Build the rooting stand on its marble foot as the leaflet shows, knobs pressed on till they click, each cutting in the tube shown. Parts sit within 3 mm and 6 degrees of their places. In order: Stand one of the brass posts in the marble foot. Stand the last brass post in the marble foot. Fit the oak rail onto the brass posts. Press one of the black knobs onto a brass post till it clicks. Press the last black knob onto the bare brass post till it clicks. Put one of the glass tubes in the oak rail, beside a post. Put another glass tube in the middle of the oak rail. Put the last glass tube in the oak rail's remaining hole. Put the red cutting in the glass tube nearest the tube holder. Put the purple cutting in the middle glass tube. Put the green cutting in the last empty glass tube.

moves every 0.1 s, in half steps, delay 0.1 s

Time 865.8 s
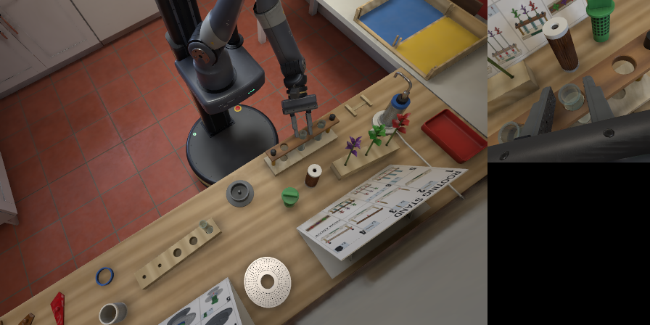C566 R532719372515559421402501482036e495603428

R458446485500506500510
R439464460500510500500
R426488436500514500500
R423500428500514500500
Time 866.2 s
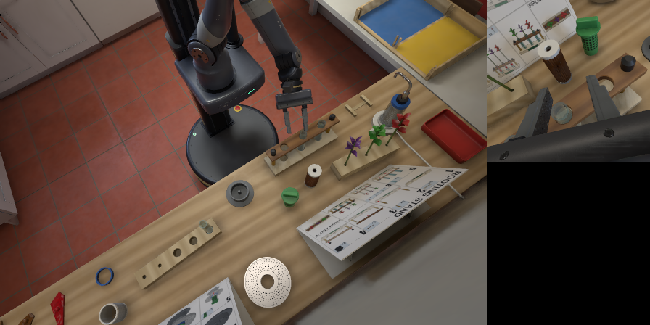C566 R522710366510559420401501488046e483598427

R421502428499514502500
R422502430497514501500
R422502430498514499500
R422500430500514500500
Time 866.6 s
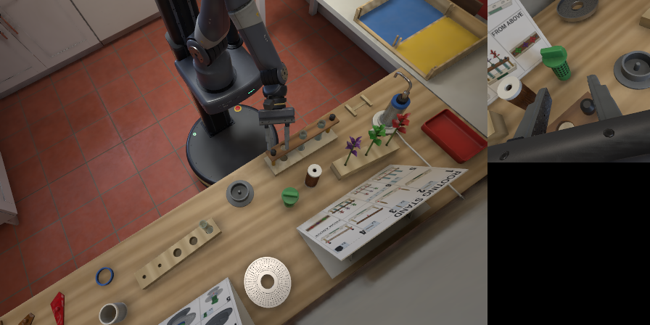C566 R505711350502559419400500498046e478598418

R419500428500514500500
R421502429500514500500
R422502430497514501500
R422500430497514501500
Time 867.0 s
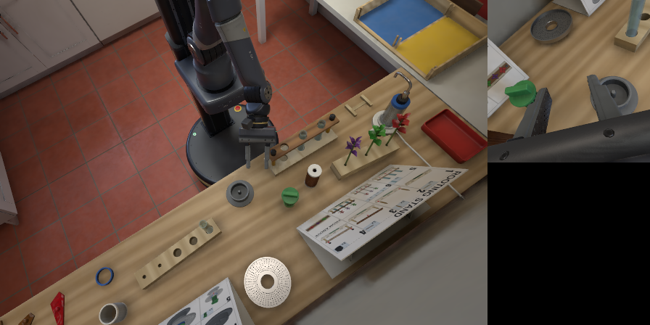C566 R487711334493559420400501509046e471599409

R422500430500514500500
R422502430500516500500
R422502430497516501500
R422500430497514501500
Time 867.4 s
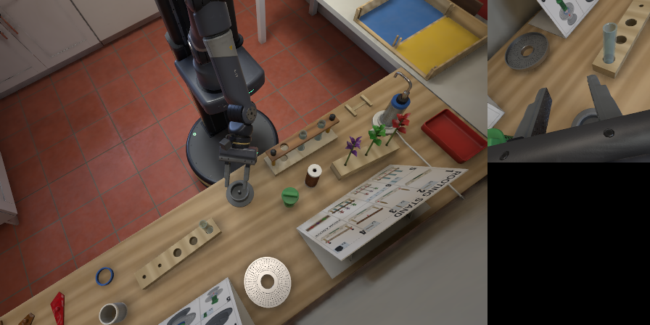C566 R470712318484559421402500520046e465602400

R424500431500514500500
R427500435500514500500
R433500440499512502500
R450500456499508502500
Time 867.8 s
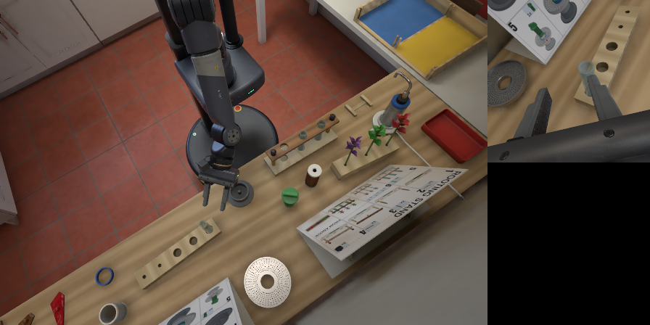C566 R454712303476558422405500530046e459606392

R468500474500506500500
R484498488
hold
hold
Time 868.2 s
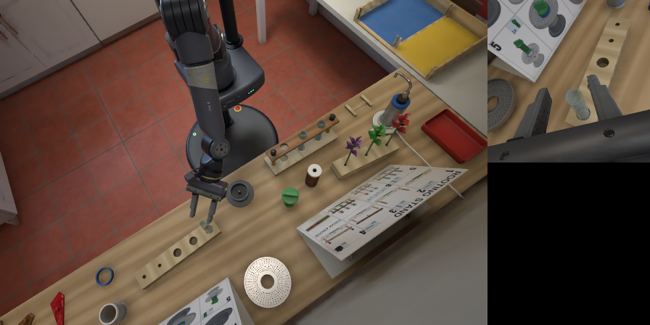C566 R448712297473558423406500533046e457608390

hold
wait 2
R503500504
hold
hold
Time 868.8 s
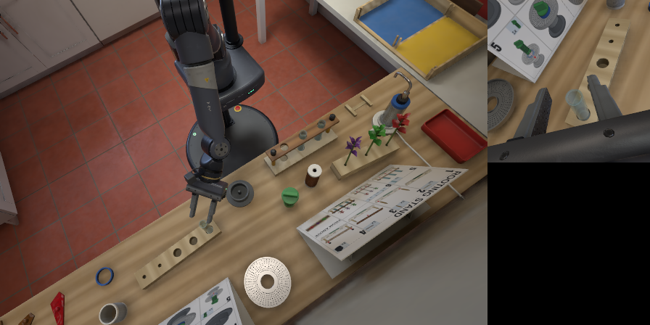C566 R448712298473558423406500533046e457608390

hold
R498510499
R496524494
R496538489501500498500
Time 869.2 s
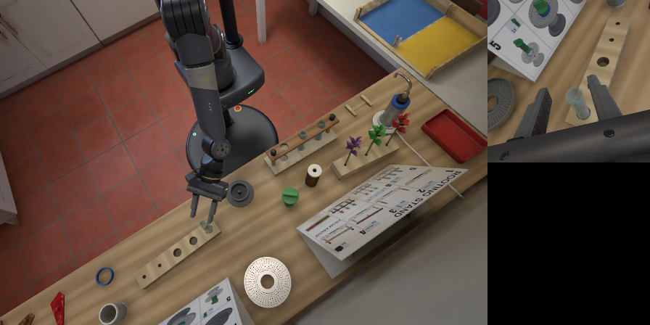C566 R448715297473558423406500533046e458609388

R497544488
R496536489
R496524494
R496512498
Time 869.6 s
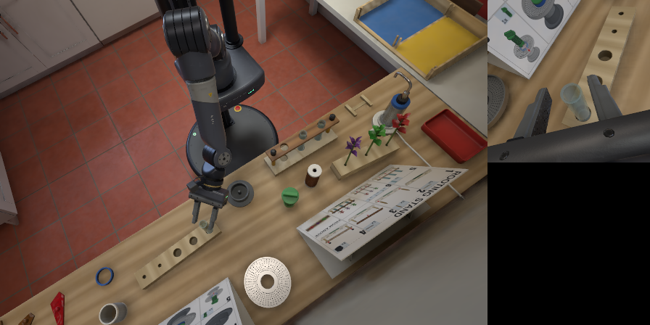C566 R447723295473559424406500533046e458615382

hold
R500498500
R500498500500500500475
hold
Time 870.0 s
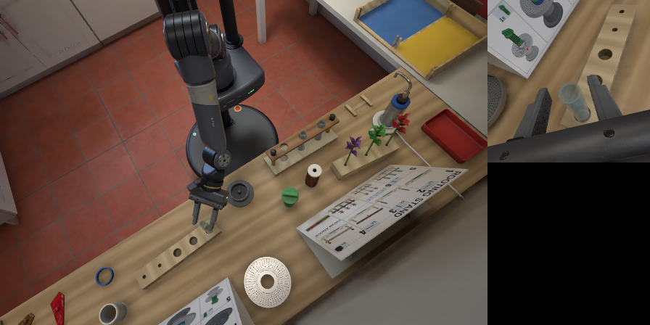C566 R447724294473559424406500533044e458615381

R499498502
hold
hold
hold
R499496502498500499495
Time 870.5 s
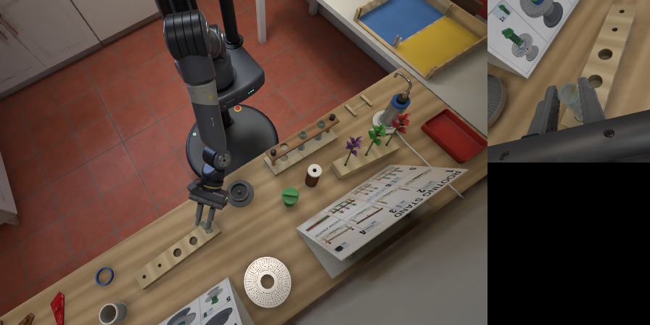C566 R447723294473559424406500533025e458615381

R499480502
R499462502500500500500
R503444508
R508432515
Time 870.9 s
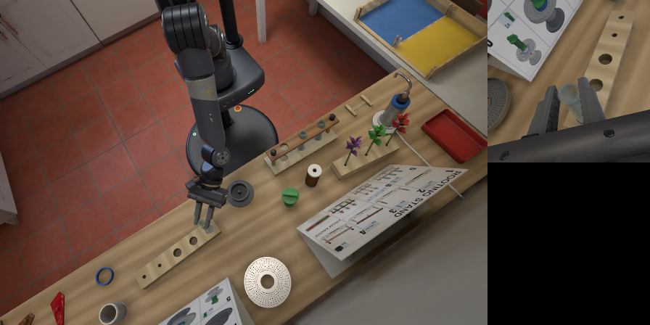C566 R447716295474559424406501533025e457611386

R528430533500498500500
R550440553500496500500
R567454560
R576462558
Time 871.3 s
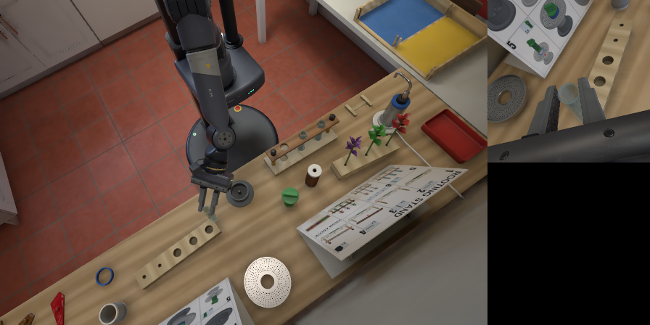C566 R457703305475559423405501531025e460601401

R582468556500502500500
R584472555
R585474554500502500500
R585476554500504500500
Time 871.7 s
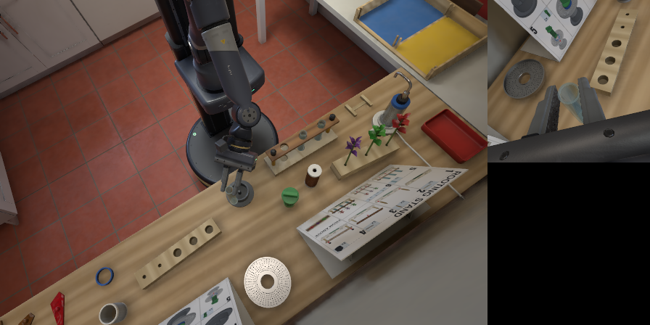C566 R476696317474558423406501533025e467597411

R583478554
R582482556500502500500
R582484561
R581486563
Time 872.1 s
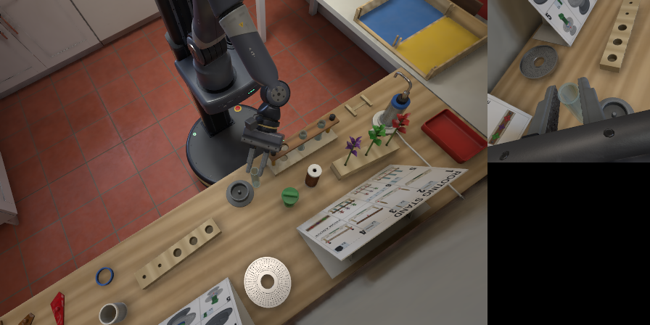C566 R495692330472558424406500535025e473596418

R578490565500500500500
R577494567
R574496568
R572498572
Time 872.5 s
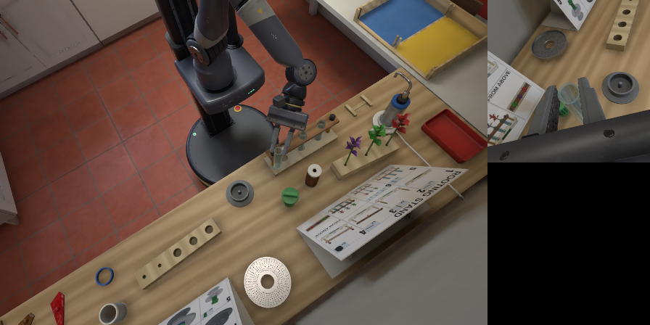C566 R512691345472558424406500535025e479597424

R566502571500498500500
R561504564
R545504550
R528502531
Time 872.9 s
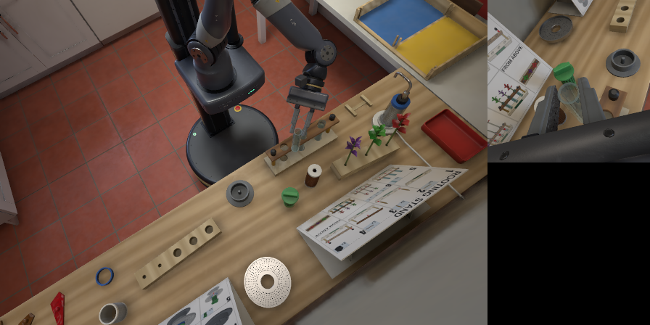C566 R525692358472558423406500534025e484598428

R511502514
hold
hold
hold
hold
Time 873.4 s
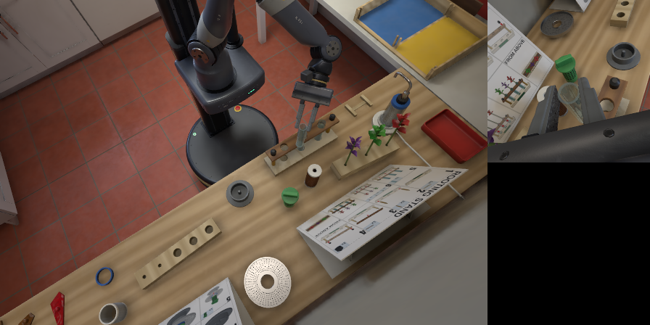C566 R527692361472558424406500534025e487599429

hold
R495498497
hold
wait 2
R482500500
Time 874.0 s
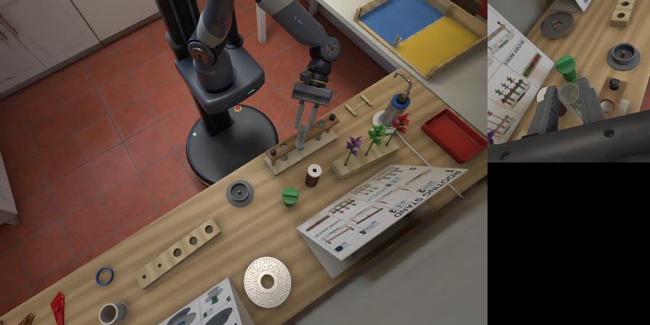C566 R527692361472558424406500534025e486599429

R462502500501498498500
R448502502
R444504502503500499500
R457510502
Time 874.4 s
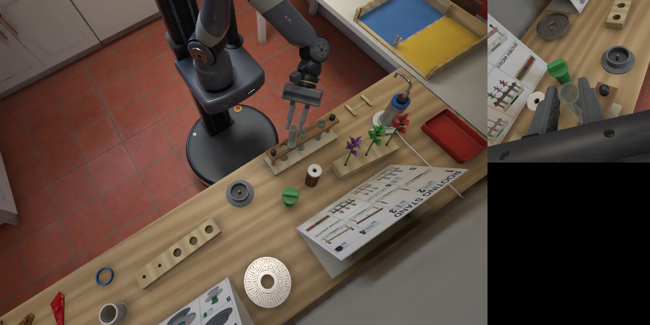C566 R517693361474559424406501533025e480596430

R477516502
R490518502
R496520500
R498532499
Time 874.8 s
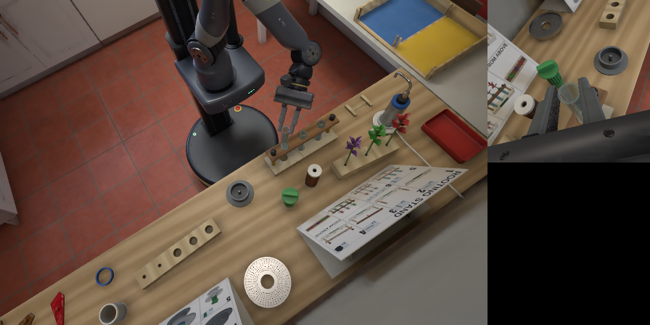C566 R514697361473559424406500533025e481596429

R498548499
R498556499501500498500
R498560499
R498558499
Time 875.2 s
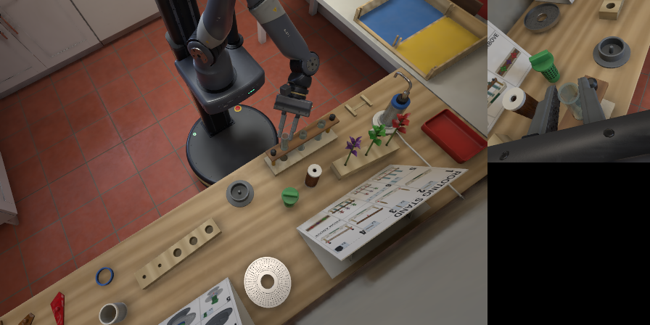C566 R514709361474560424406501533025e490601425

R499554502
R497542501
R497530501
R497520501
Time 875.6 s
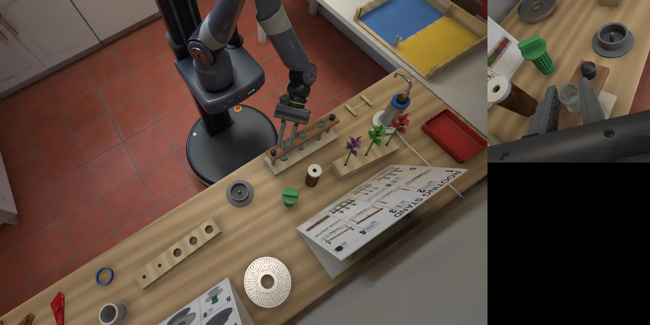C566 R514719361474560425406501534025e497606421

R500514500
R498508499
R497502501
R497498501
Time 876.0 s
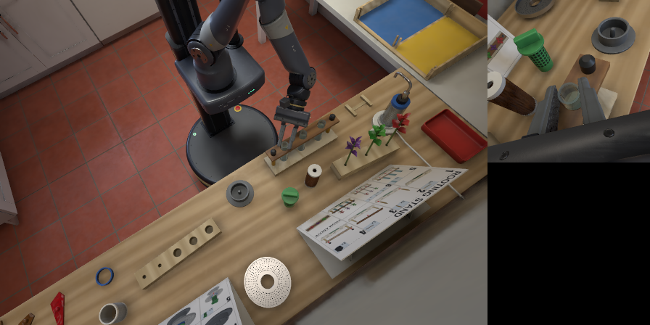C566 R514721361474560424406501533025e499608420

hold
R498498499500500500511
hold
hold
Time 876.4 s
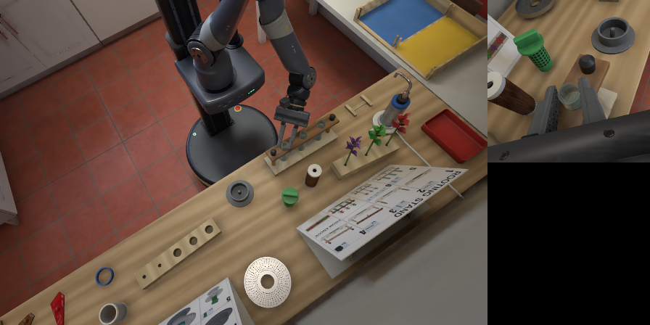C566 R514721361474560424406501533035e499608420

hold
R497496501
R499482506
R506466512
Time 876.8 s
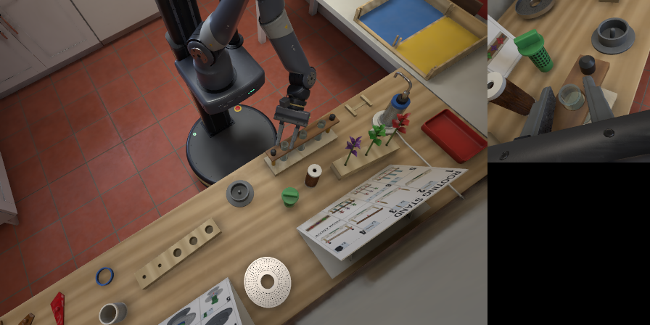C566 R514719361474560424406501533036e498607421

R525454518500492500500
R546452524500484500486
R569470523497476501500
R584496520497468501500
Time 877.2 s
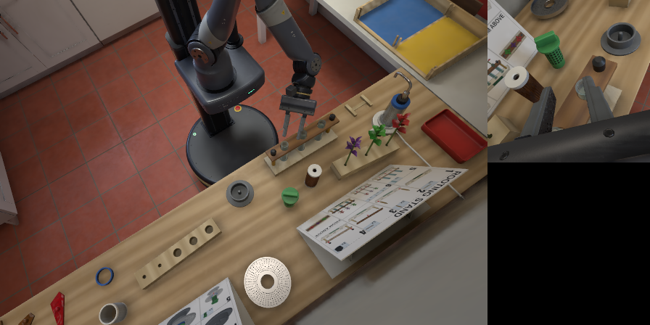C566 R524711366482559421403501523027e494603427

R592508517497464501500
R593510518498464499500
R593510519498464499500
R593510519498464499500
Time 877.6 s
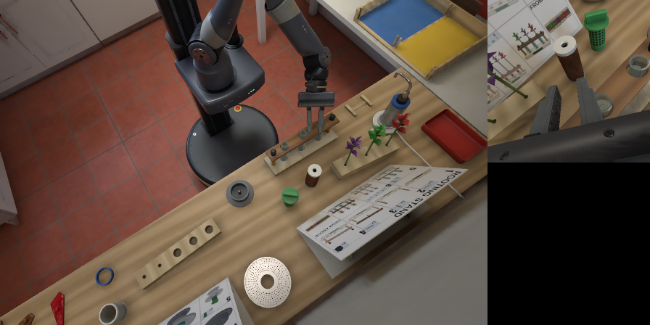C566 R545713370503558418400500496022e500606430

R594510520498464499500
R593510519498464499500
R592510521498464499500
R589510522499464497500
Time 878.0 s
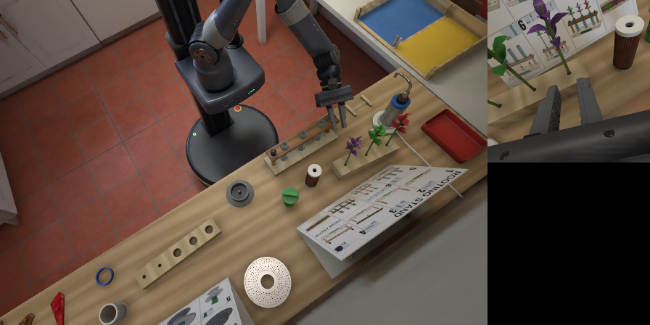C566 R566715375525557421405500469022e506610431

R589508522499464497500
R591508523498464499500
R587508521496466498500
R579508520499468497500
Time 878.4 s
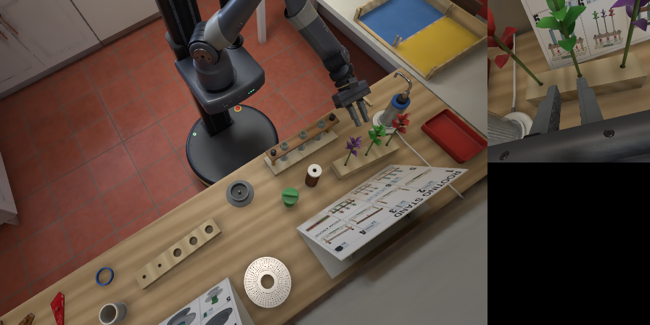C566 R586718380545555430416500446022e512615431

R559506515499476497500
R536502508499484497500
R517498506
hold
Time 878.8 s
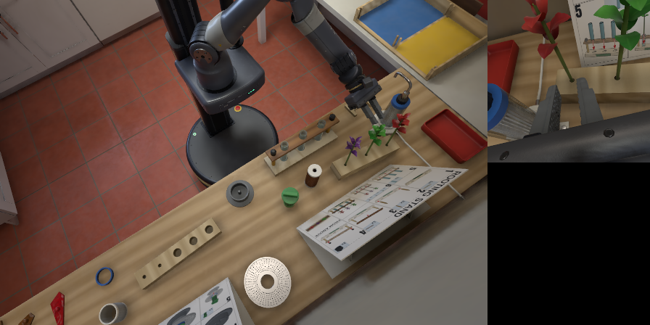C566 R596719382555554436424500435022e515618430

hold
hold
R511500485498500499500
R527502471496500498500
R538504458495500497500
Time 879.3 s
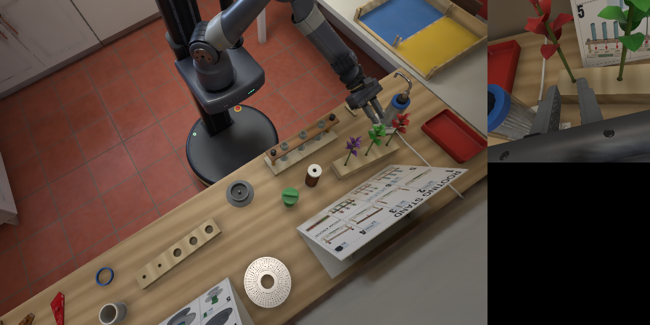C566 R598719380555553436424500435022e516620429

R539504454495500497500
R532502460
R523500471
R511498485
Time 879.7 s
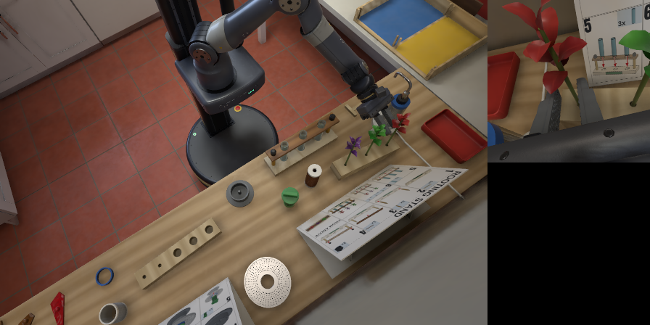C566 R606720372556551434424499435022e520626424

R503498495
hold
R497498501498500499497
R497498501498500499496
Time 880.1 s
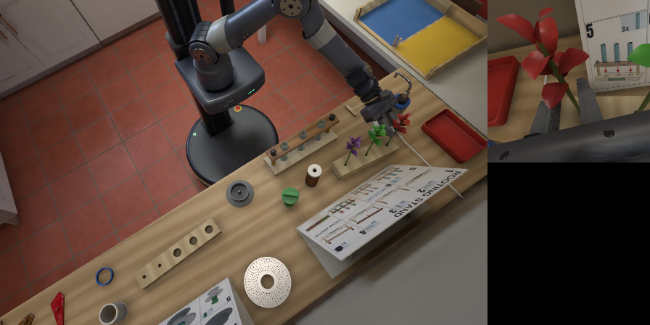C566 R607720370556551434424499435022e520626424

hold
R497498501501500498497
hold
R497498501500500500497
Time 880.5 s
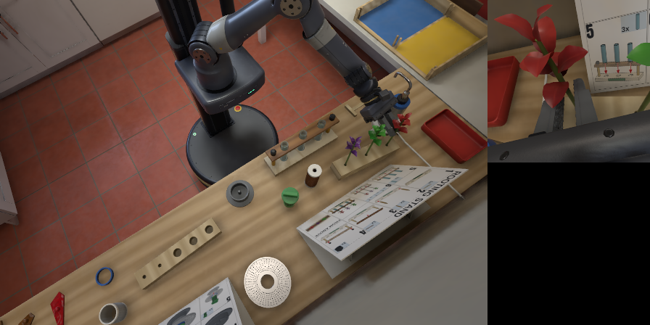C566 R607720370556550434424500435015e520626424

hold
R497498501500500500497
hold
R498498499500500500497
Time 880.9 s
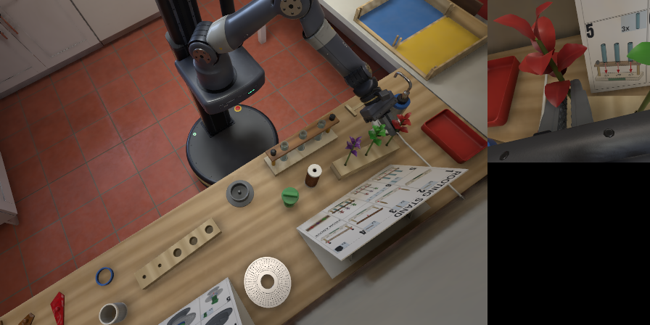C566 R607720370556550434424499435008e520626424

hold
hold
hold
hold
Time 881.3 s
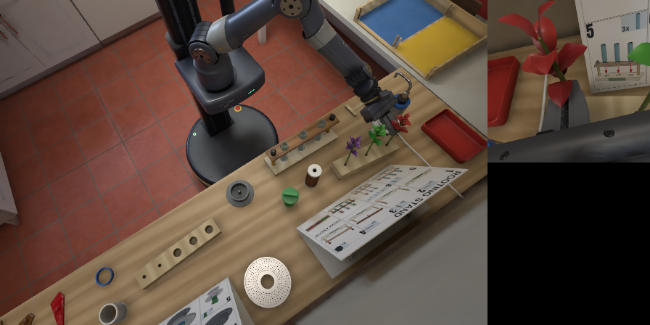C566 R607720370556550434424499435004e520626424

R496482503
R496462503
R496444505
R491436505
R473432511502506501500
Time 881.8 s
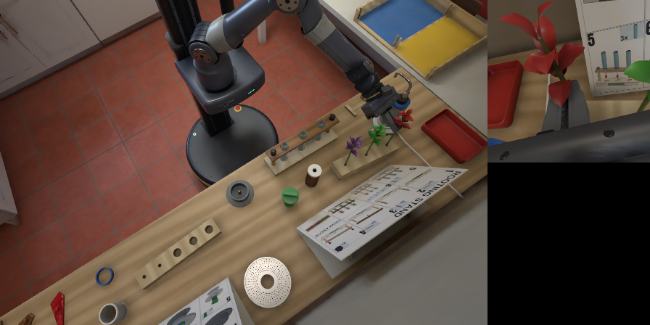C566 R607711371556550434424499435004e515620426

R451436519502512501500
R430444527500518500500
R415454526500524500500
R405458519502528501500
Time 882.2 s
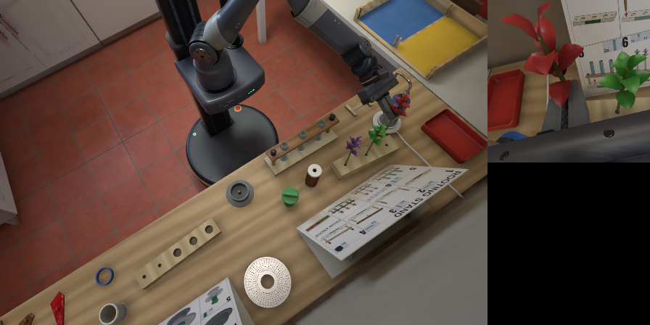C566 R595699375549551429418500443004e505609432

R397460507502530501500
R394464494502530501500
R394468485502532501500
R397472476500534500500
